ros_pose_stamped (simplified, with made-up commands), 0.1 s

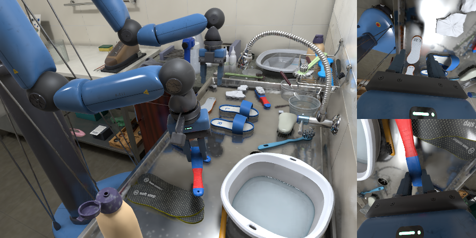R 494 -239 70, 12 5 -99, -99 -6 -12, 28. L 539 163 91, -7 -18 -98, 94 -33 0, 56. Base. Camera 534 -688 478, -14 83 -55, 99 10 -10
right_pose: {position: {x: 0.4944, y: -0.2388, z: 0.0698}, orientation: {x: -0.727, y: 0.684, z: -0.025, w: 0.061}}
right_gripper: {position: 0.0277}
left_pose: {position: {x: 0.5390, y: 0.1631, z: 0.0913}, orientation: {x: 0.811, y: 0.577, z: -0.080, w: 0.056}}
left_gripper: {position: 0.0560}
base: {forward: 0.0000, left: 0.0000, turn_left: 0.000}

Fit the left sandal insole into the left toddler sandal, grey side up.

right_pose: {position: {x: 0.5044, y: -0.2859, z: 0.0674}, orientation: {x: -0.709, y: 0.702, z: -0.031, w: 0.060}}
right_gripper: {position: 0.0005}
left_pose: {position: {x: 0.5331, y: 0.1482, z: 0.0909}, orientation: {x: 0.811, y: 0.577, z: -0.082, w: 0.056}}
base: {forward: 0.0002, left: 0.0000, turn_left: 0.000}
